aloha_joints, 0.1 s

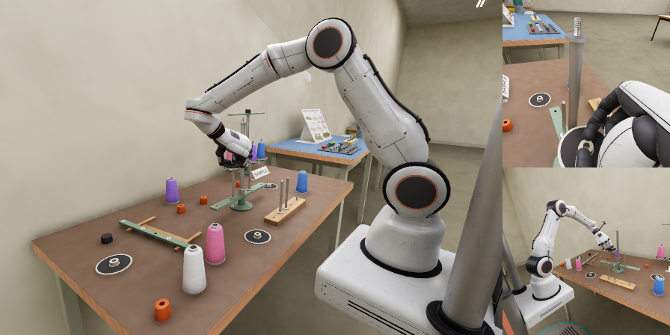R joints -14 29 89 -74 98 134, 668 -54 197, 39 -29 -88, -57 -82 2, 5, tips 25 46 155, 26 82 157, 9 64 89, -15 61 79, -31 60 72. Torso joints 438. Base. Camera -11 640 458, 62 -73 -27, -76 -65 3
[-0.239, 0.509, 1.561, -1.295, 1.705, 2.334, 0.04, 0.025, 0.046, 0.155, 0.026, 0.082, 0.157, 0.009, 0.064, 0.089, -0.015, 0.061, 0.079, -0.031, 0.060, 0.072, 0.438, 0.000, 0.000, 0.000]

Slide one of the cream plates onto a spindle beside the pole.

[-0.240, 0.526, 1.573, -1.286, 1.677, 2.366, 0.00, 0.026, 0.055, 0.151, 0.028, 0.073, 0.153, 0.009, 0.064, 0.089, -0.015, 0.062, 0.079, -0.031, 0.060, 0.072, 0.437, 0.000, 0.000, 0.000]
